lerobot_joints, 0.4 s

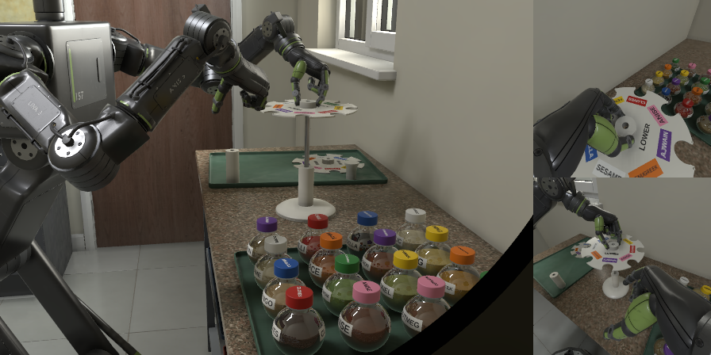R joints 60 32 -33 102 84 -85 32, 470 -63 295, -32 47 -82, 83 56 0, 59, tips 15 -4 125, 15 97 125, 6 44 74, -10 40 66, -21 39 59. L joints 68 38 -44 91 68 -74 46, 592 134 280, -3 -49 -87, -100 8 -1, 21, tips 14 -21 124, 15 -68 125, 6 -45 63, -10 -43 56, -22 -42 51. Torso joints 446. Base. Camera 737 -1177 489, -18 94 -29, 98 19 0
{"right_j1.pos": 59.8, "right_j2.pos": 32.2, "right_j3.pos": -32.5, "right_j4.pos": 102.4, "right_j5.pos": 84.3, "right_j6.pos": -85.1, "right_j7.pos": 32.0, "right_grip.pos": 62, "right_thumb_x.pos": 15.1, "right_thumb_y.pos": -3.7, "right_thumb_z.pos": 124.5, "right_index_x.pos": 15.3, "right_index_y.pos": 96.8, "right_index_z.pos": 125.2, "right_middle_x.pos": 6.0, "right_middle_y.pos": 43.8, "right_middle_z.pos": 74.4, "right_ring_x.pos": -9.9, "right_ring_y.pos": 39.9, "right_ring_z.pos": 65.8, "right_little_x.pos": -21.4, "right_little_y.pos": 38.8, "right_little_z.pos": 59.4, "left_j1.pos": 68.0, "left_j2.pos": 38.1, "left_j3.pos": -44.4, "left_j4.pos": 91.0, "left_j5.pos": 68.4, "left_j6.pos": -74.0, "left_j7.pos": 45.6, "left_grip.pos": 22, "left_thumb_x.pos": 14.4, "left_thumb_y.pos": -20.6, "left_thumb_z.pos": 124.2, "left_index_x.pos": 14.6, "left_index_y.pos": -67.8, "left_index_z.pos": 125.4, "left_middle_x.pos": 6.5, "left_middle_y.pos": -44.7, "left_middle_z.pos": 62.7, "left_ring_x.pos": -10.5, "left_ring_y.pos": -42.8, "left_ring_z.pos": 56.2, "left_little_x.pos": -22.1, "left_little_y.pos": -42.1, "left_little_z.pos": 51.2, "t1.pos": 446.0, "forward.pos": 0.0, "left.pos": 0.0, "turn_left.pos": 0.0}

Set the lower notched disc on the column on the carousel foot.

{"right_j1.pos": 59.8, "right_j2.pos": 32.2, "right_j3.pos": -32.5, "right_j4.pos": 102.4, "right_j5.pos": 84.3, "right_j6.pos": -85.1, "right_j7.pos": 32.0, "right_grip.pos": 62, "right_thumb_x.pos": 15.3, "right_thumb_y.pos": -4.1, "right_thumb_z.pos": 124.3, "right_index_x.pos": 15.4, "right_index_y.pos": 97.0, "right_index_z.pos": 125.2, "right_middle_x.pos": 6.0, "right_middle_y.pos": 43.8, "right_middle_z.pos": 74.6, "right_ring_x.pos": -9.9, "right_ring_y.pos": 39.9, "right_ring_z.pos": 65.8, "right_little_x.pos": -20.9, "right_little_y.pos": 38.7, "right_little_z.pos": 58.8, "left_j1.pos": 66.7, "left_j2.pos": 38.3, "left_j3.pos": -44.5, "left_j4.pos": 91.3, "left_j5.pos": 67.9, "left_j6.pos": -72.9, "left_j7.pos": 45.5, "left_grip.pos": 6, "left_thumb_x.pos": 16.6, "left_thumb_y.pos": -55.7, "left_thumb_z.pos": 111.6, "left_index_x.pos": 21.4, "left_index_y.pos": -32.7, "left_index_z.pos": 110.5, "left_middle_x.pos": 6.5, "left_middle_y.pos": -44.7, "left_middle_z.pos": 62.6, "left_ring_x.pos": -10.7, "left_ring_y.pos": -43.1, "left_ring_z.pos": 56.1, "left_little_x.pos": -21.8, "left_little_y.pos": -42.1, "left_little_z.pos": 51.3, "t1.pos": 446.2, "forward.pos": -0.1, "left.pos": -0.3, "turn_left.pos": 0.0}
